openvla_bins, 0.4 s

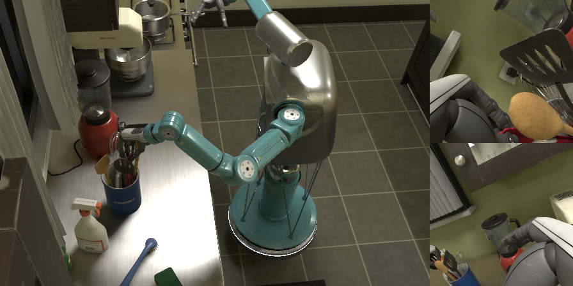R -20 -437 1884, -11 95 -28, -99 -11 3, 96, tips 15 -12 123, 21 106 124, 4 106 125. L -282 40 1667, -33 75 58, 89 45 -7, 0, tips 16 -31 123, 21 -46 124, 4 -45 124. Camera 1592, 4 -65 -76

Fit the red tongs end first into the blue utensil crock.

128 128 128 128 128 128 255 128 128 128 128 128 128 128 128 128 128 131 131 128 128 128 0 127 128 128 128 127 129 128 129 127
